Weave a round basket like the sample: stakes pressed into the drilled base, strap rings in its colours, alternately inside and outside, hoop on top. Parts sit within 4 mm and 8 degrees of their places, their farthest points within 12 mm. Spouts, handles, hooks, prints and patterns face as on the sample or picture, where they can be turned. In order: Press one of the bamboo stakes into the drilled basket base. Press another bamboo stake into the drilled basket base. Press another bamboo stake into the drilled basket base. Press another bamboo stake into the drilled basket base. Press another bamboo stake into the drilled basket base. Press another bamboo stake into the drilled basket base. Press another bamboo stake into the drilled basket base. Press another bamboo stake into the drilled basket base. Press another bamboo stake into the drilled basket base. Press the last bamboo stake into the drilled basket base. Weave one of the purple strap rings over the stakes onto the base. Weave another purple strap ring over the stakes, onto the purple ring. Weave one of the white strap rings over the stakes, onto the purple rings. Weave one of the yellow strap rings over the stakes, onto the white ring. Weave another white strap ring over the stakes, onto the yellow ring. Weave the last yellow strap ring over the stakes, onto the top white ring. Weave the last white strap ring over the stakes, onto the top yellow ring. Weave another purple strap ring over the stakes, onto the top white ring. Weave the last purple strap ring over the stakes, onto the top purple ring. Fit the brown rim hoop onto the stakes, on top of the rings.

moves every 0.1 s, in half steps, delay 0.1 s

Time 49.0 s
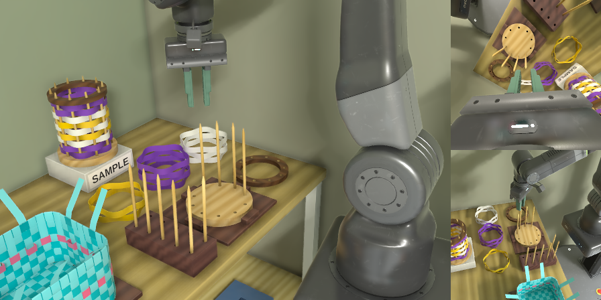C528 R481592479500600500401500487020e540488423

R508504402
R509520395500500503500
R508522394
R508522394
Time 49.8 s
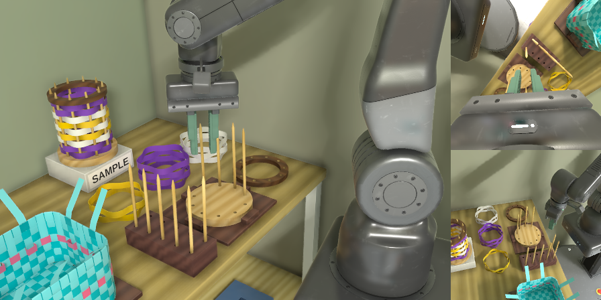C528 R484601438497600500401497487020e555487413

R496580482
R496586496
R497584500
R499570501
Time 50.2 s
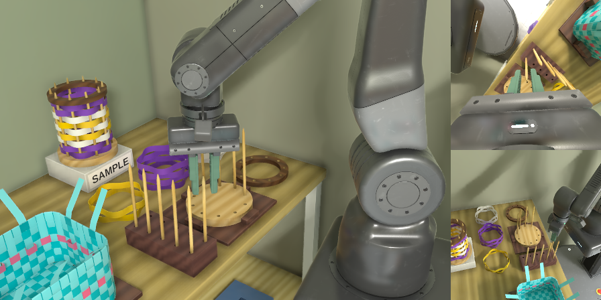C528 R483619435497600499401496487020e539488415

R499552501
R500526500
hold
hold
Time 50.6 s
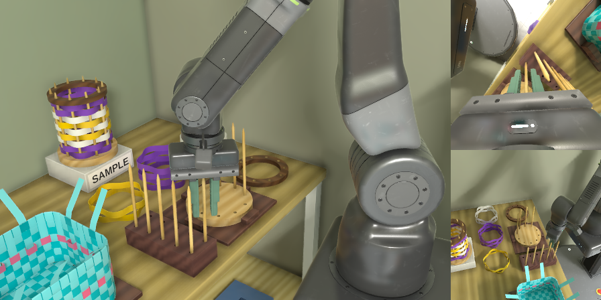C528 R483626435496600499401496487020e531489416

R501500501500500500480
hold
hold
hold
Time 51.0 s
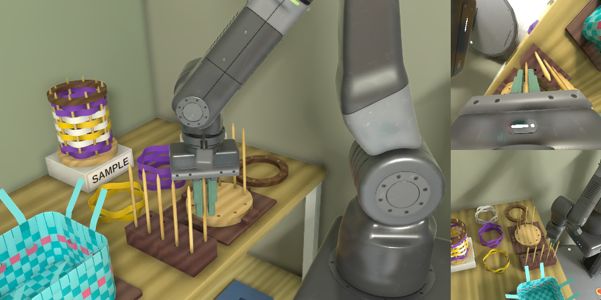C528 R483626435496600499401496487005e531489416

hold
hold
R503478500
R503456500
R506440503
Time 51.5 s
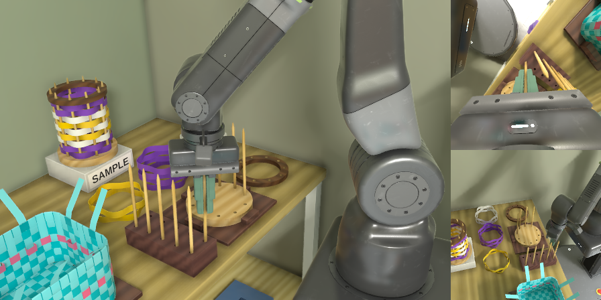C528 R483621435496600499401496487005e536488415

R510440513
R522456537
R533480560500500497500
R543496578501500496500
